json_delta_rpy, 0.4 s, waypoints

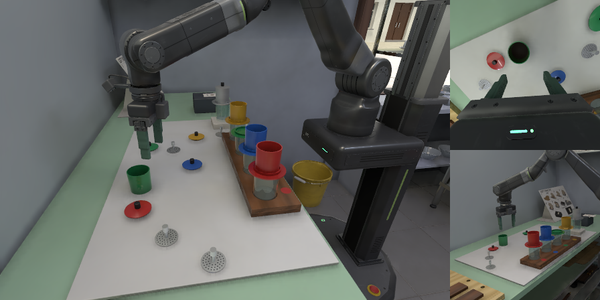R 705 143 134, 2 -1 -100, -26 -97 0, 78. Base. Camera 620 716 409, -15 -87 -46, -99 16 1

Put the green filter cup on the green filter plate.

{"arm": {"position": {"x": 45.2, "y": 1.7, "z": -36.8}, "rotation": {"roll": 0.2, "pitch": 0.8, "yaw": 0.0}}}
